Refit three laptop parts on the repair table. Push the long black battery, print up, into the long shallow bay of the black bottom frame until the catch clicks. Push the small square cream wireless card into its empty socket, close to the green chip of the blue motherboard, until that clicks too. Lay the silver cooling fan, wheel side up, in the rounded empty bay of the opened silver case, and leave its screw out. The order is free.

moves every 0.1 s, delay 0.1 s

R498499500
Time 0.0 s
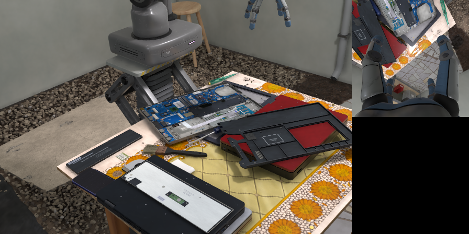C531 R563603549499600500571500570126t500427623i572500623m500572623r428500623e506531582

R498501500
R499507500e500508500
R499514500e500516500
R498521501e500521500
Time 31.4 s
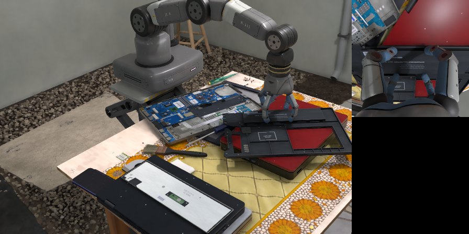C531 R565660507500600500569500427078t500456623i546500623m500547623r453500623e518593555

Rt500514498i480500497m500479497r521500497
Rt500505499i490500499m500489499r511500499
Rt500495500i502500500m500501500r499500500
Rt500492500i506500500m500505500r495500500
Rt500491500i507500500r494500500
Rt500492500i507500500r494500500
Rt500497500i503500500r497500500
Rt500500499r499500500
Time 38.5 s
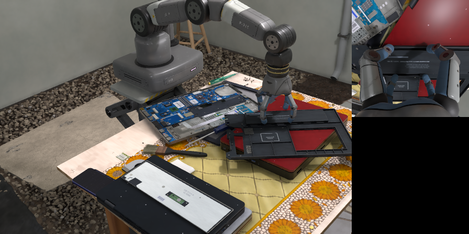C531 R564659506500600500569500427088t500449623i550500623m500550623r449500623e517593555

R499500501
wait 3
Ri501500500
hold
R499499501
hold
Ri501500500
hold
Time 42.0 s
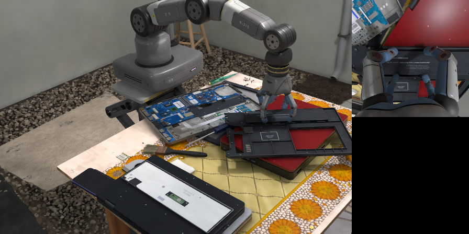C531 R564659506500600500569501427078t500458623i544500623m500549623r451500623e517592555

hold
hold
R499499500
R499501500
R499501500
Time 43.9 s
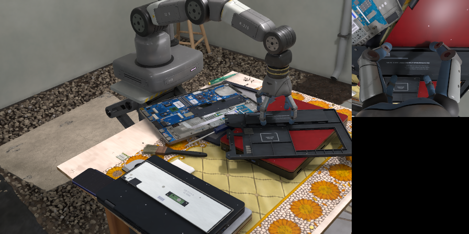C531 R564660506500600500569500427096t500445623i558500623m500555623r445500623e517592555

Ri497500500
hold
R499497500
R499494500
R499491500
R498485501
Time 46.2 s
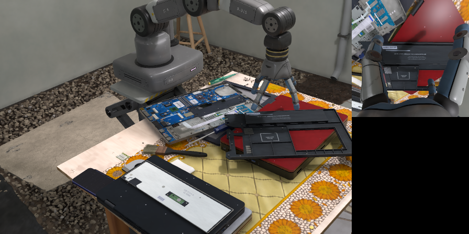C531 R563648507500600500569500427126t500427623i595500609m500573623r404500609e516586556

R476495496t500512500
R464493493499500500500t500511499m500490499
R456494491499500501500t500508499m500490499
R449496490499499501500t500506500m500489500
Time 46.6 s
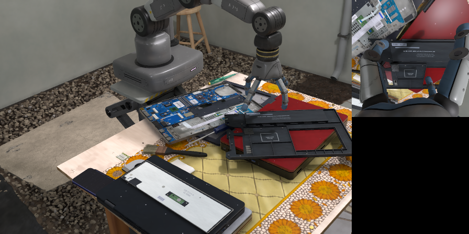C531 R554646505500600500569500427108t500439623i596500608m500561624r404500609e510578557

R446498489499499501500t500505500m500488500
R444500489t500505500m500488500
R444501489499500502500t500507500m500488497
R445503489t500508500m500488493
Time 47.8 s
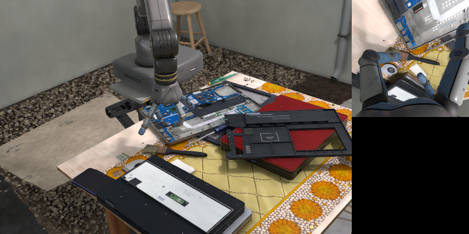C531 R483653490496600496570500429046t500469614i596500608m500529611r404500609e478566552

R449514490499500502500t500497497
R455515491t500497497
R461514493499499501500t500501497r497500497
R472511495r497500497
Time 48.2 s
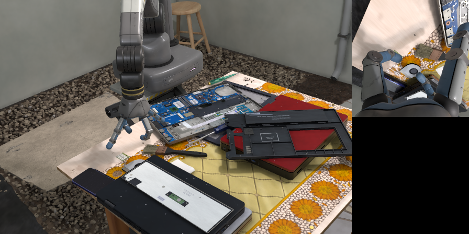C531 R462660485495600495571500429044t500470612i597500608m500527610r407500611e468571547

R483507497499500501500
R492502499
R497500501
hold
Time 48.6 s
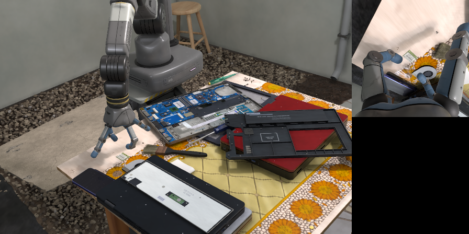C531 R453663483494600494571500430045t500471611i597500608m500529611r407500612e464574545

hold
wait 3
R501499501
hold
hold
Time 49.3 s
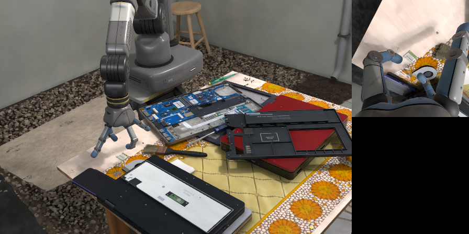C531 R453663483494600494571500430045t500471611i597500608m500529611r407500612e464574546

hold
R499507500
R499515499
R499516499500499500500
R499513500
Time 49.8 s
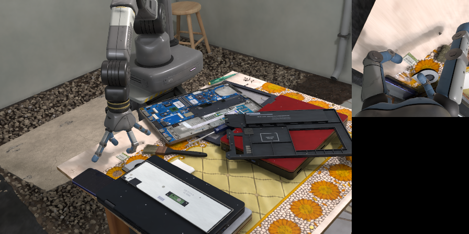C531 R453668483494600494571500430045t500471611i597500608m500529611r407500612e464576544

R499510500
R500510501
R500509501
R500508501i499500501
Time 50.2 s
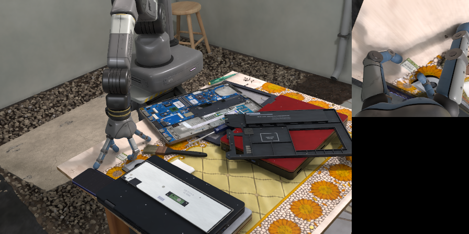C531 R453673482494600494572500430045t500471611i597500608m500529611r407500612e464579542

R500506501i498500501
Ri497500503r498500498
Rr498500498
R500504501499500501500i496500503m500500501r497500498
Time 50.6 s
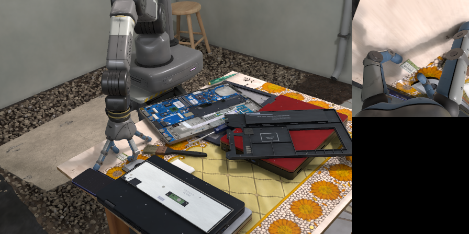C531 R453674482495600495572500430045t500471611i599500606m500529610r407500611e463580542

Rr497500497
Ri495500504r497500497
Rt500503500i496500504m500496501r497500497
Ri497500503m500496501r499500499
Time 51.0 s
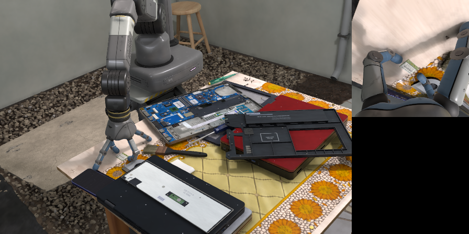C531 R453674482495600494572499430044t500471611i599500606m500529610r404500609e463580542

Rt500506501i497500503m500496501
Rm500496501
Rt500504500m500496500
Rt500503500m500495500
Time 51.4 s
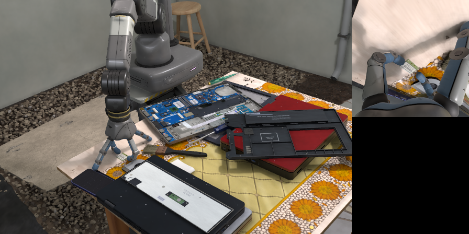C531 R453674482495600494572499431035t500477611i599500605m500526611r404500608e463580542

Rt500503500
Rm500496501
Rt500502501m500496501
Rt500503501m500496501
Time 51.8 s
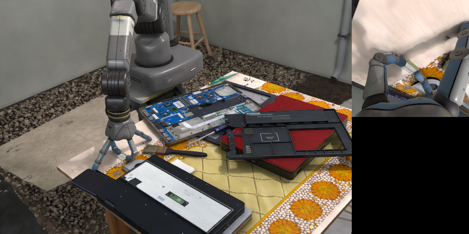C531 R453674482495600494572499430027t500480611i600500605m500521610r404500608e463580542

Rt500500499m500499499r501500501
Rt500502498i495500505m500495497r504500503
Rr505500504
Ri495500505r505500504
Rr505500504
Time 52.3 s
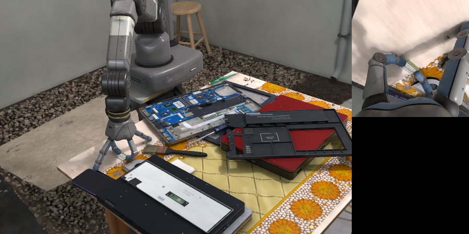C531 R453674482495600494572500431027t500480610i600500605m500520610r406500610e463580542

Ri494500506
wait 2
R500500501
R500497501
R500495501t500503499i493500506r505500504
R500493500i493500506r505500504
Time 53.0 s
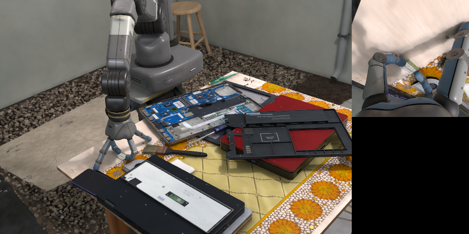C531 R453673483495600495572500430027t500480610i598500607m500520610r408500612e463579542

R500489500i494500505r506500504
R500486500i495500504r506500504
R499486501i495500504r506500504
R499488501i495500504r506500503
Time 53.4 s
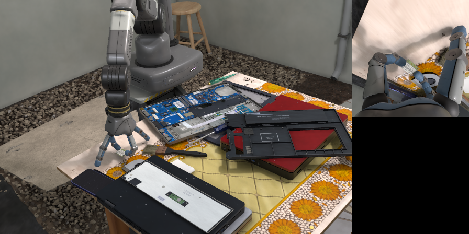C531 R453669482494600494572500430027t500480611i591500613m500520610r415500617e464577544

R500492500i494500504
hold
R500499501
Ri497500501m500495499
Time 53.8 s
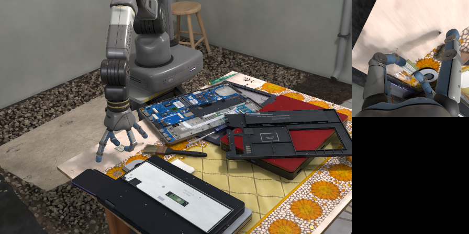C531 R453666482494600494572500431027t500480611i585500617m500520610r420500620e464575544

R500499502
R503496510500501499500i497500502
R508493520501503498500
R514490531502505497500t500504498i497500501m500494497r500500501
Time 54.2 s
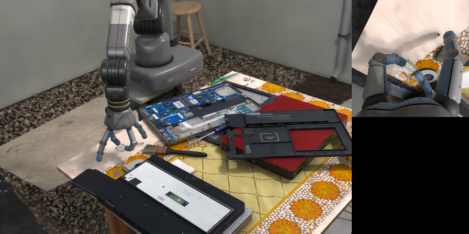C531 R453666484495600494571500430026t500480611i582500619m500520611r421500620e464574546

R518490539502506497500
R520491545502507497500
R522492549503508496500
R522494550503508495500r499500499
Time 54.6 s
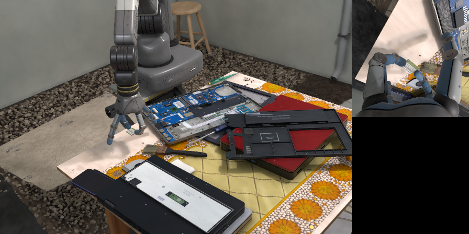C531 R461662500498600497565499424026t500480611i578500620m500520611r420500620e467563555

R523497551503508495500
R523499551504508496500
R522500549504507496500r501500500
R519502544503506496500
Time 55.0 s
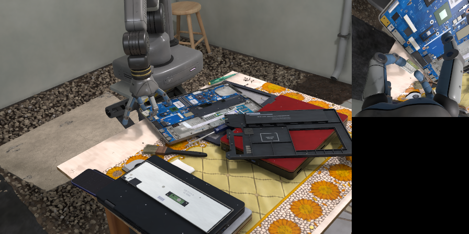C531 R471661523504600501555498416026t500480611i579500620m500520611r420500620e470553568

R516504537503506497500
R512504527503504498500
R508503517502502498500
R503501508501501499500
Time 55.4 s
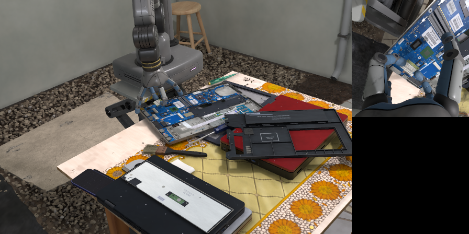C531 R478663539508600504548500412026t500480611i579500620m500520611r421500620e472550575

hold
hold
hold
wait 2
R499500500
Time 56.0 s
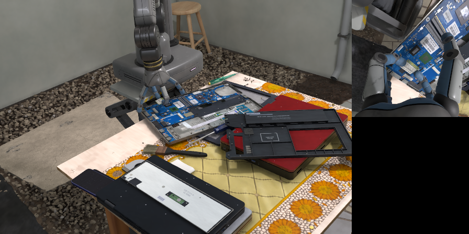C531 R479663541509599505547500412026t500480611i579500620m500520611r421500620e472549576

hold
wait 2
R498504498500502500500
R497510497500503500500
R498510498
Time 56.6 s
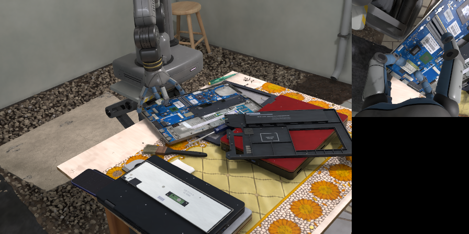C531 R479664541509599505546500411026t500480611i579500620m500520611r421500620e472550574

R499508499
R499507500
R499507500
hold
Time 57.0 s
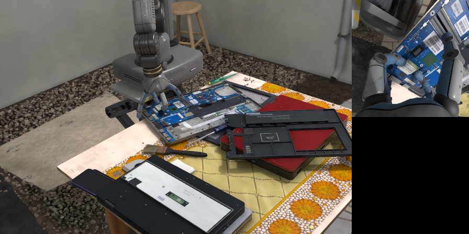C531 R478668540509599505545500411026t500480611i579500620m500520611r421500620e472552570

R500501500
hold
hold
Rt500503499i499500501m500495497
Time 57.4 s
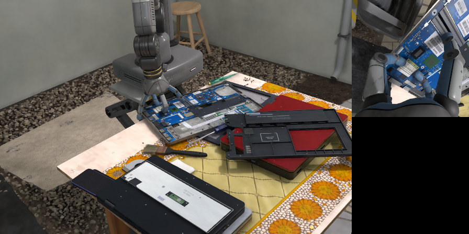C531 R478670540509599505545500411026t500480611i579500620m500520611r421500620e472553569

Rt500501499i500500501m500498499
Rt500499500i500500499m500501500
Rt500497500i500500499m500504500
Rt500494500i501500499m500506500
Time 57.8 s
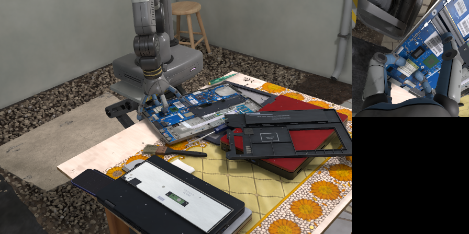C531 R478670540509599505545500411027t500479611i579500620m500520611r421500620e472553569

Ri508500496r492500495
Ri512500493r487500492
Ri510500494r487500492
Ri507500495m500501500r490500493
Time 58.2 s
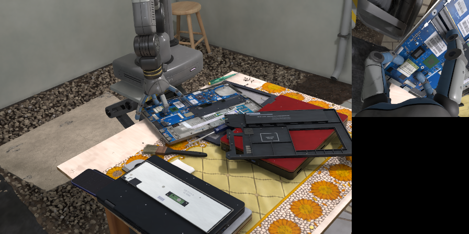C531 R478670540509599505545500411038t500474611i587500615m500525611r412500615e472553569

Ri505500496
Ri505500497r497500497
Rr498500498
Ri503500498
R499498500
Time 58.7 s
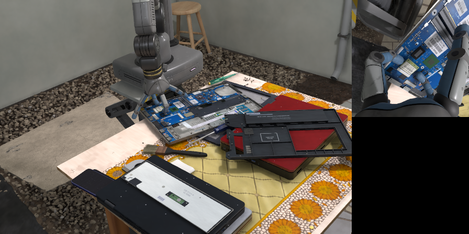C531 R478670540509599505545500411039t500474611i595500609m500526611r405500609e472553569

R499493500
R500488501
R500491501
hold
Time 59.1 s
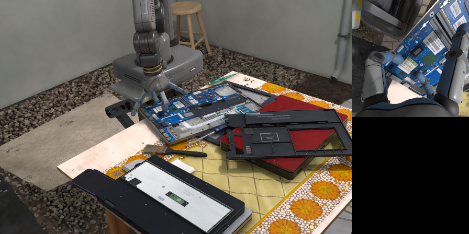C531 R478667541509599504545500411039t500474611i596500608m500526611r404500609e472551571

hold
Rt500506500m500494500
R500500500t500512500m500488500
R500501500t500512500m500488500
R499502500t500507500m500494500
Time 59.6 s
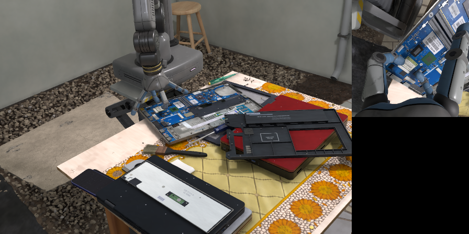C531 R478667541509599505545500411029t500479611i596500608m500522612r404500609e472551572

R499502500t500504496i499500501m500490493r501500501
R500502500t500502500i499500500m500496500r499500500
R500501500t500505496i499500501m500489493r501500501
R499501500t500513490i497500502m500481484r505500504
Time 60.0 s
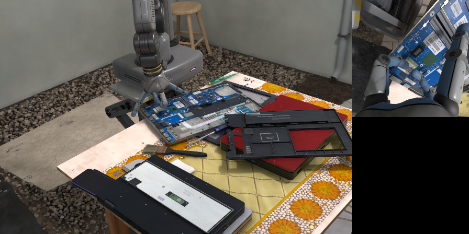C531 R478668540509599505545500411010t500487609i596500609m500511608r404500609e472552571

R499503500t500502499i502500499m500497498r501500500
R500504501t500496505m500508507
R500505501i503500497r494500495
R499505500
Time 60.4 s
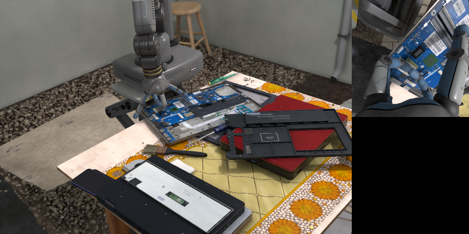C531 R478669540509599505545500410001t500491608i595500610m500505606r409500613e472552569

R499505500
R500506500t500498502m500503502
R500506500m500504503
R500507500m500505504
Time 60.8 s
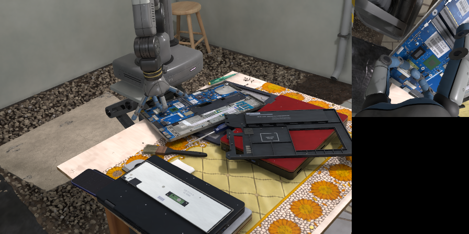C531 R478671540509599504545500411006t500489610i596500608m500509608r404500609e472553568

R500509500t500498503m500505505
R500510500t500497504m500506506
Rt500500501i500500501m500501503r501500500
R500500499500500500500t500504499i498500502m500495499r503500502
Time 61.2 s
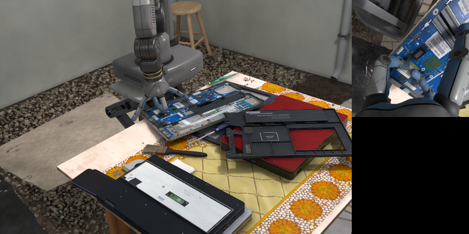C531 R478672540509599504545499410006t500489609i596500608m500509607r404500608e472554567

Rt500508495i495500504m500489494r505500504
Rt500509495i495500504m500487492r505500504
Rt500507497i495500504r505500504
Ri495500504r505500504
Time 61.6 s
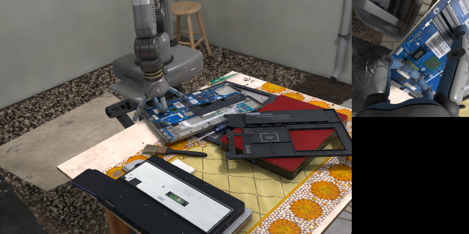C531 R478672540509600504545499410000t500494605i593500611m500504605r408500612e472554567

Rt500505498i495500504m500492495r506500504
Rt500502500i494500504m500496498r506500504
R499499500t500499501m500499500r506500504
R499496500t500498502m500501501r506500503
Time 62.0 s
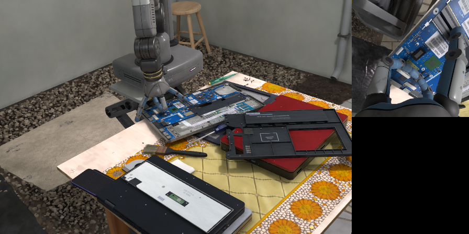C531 R478672540509599504545499410000t500494607i590500614m500504606r414500616e472554567

R500495500501500500500t500497502i494500504m500503502r506500503
R500495500t500494504i505500496m500507504r493500496
R499491500i509500493m500507504r488500492
R499487500m500505503
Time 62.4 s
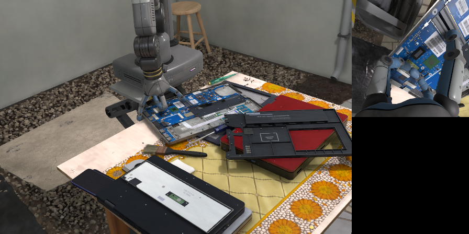C531 R478670540509599505544500410002t500491609i586500616m500507608r418500619e472553569

R499482500t500499501r492500493
R500476500i503500498r492500493
R500477500
R499482500i502500499
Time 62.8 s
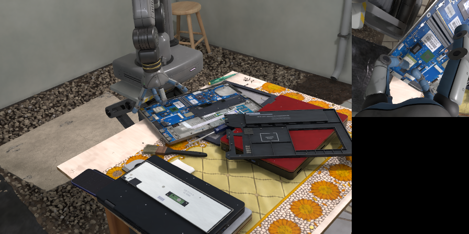C531 R478662540509599505544500410010t500488611i595500609m500511611r409500613e472549576

R499490500r497500497
hold
R500499500r498500498
Rr497500497
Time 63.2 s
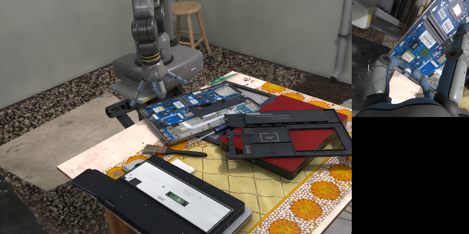C531 R478658540509599505544500410010t500488611i597500608m500512611r406500611e472548580

Rr498500498
Rt500495504i497500502m500505504r501500500
Rt500479513i491500507m500522513r507500505
Rt500459515i483500512m500539515r514500509
Rt500453508i481500512m500549509r517500509
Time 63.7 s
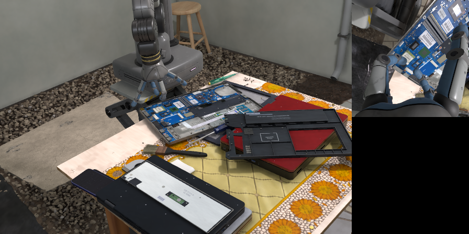C531 R478658540509599505545500410034t500475621i591500613m500523620r412500616e472548580

Rt500460499i484500509m500543500r512500506
Rr506500501
Rr500500499
hold
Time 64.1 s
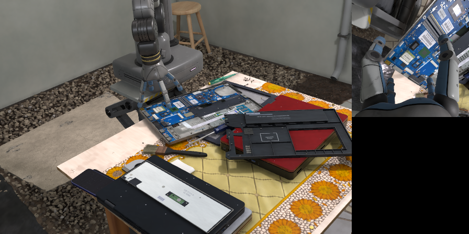C531 R478658540509599505544500410126t500429624i574500623m500571624r429500625e472548580

Rt500502500i496500500m500498499r501500498
R499497492498501498500t500514500i487500500m500488500r511500499
R498495482496503496500t500513500
R496493471493505493500t500510499i490500499m500490499r511500499
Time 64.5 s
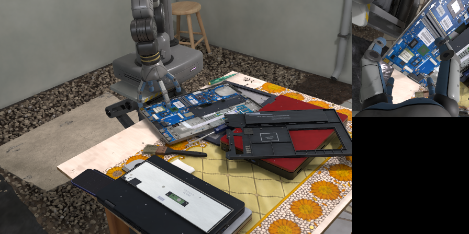C531 R478657538511599503543497410115t500436624i565500624m500565624r435500624e471548580

R495492461490506490500t500506499i490500499m500490499r511500499
R494492454488507488500t500504500i489500500m500489500r512500500
R493493450488508486500t500504500i488500500m500488500r513500500
R492494449488509485500t500505500i488500500m500488500r513500500
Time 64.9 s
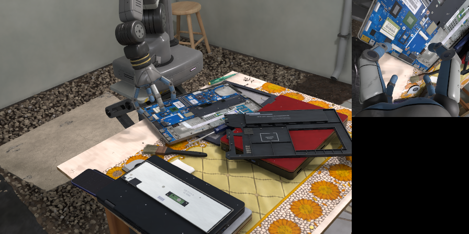C531 R477654519527595487532478408094t500445623i552500623m500552623r449500623e468550575

R492495449488509485500t500507500i488500500m500488500r512500500
R491497449488508484500t500508500i488500500m500488500r512500500
R490499448487508483500t500509500i488500500m500488500r512500500
R489501449487508482500t500509500i488500500m500488500r511500500
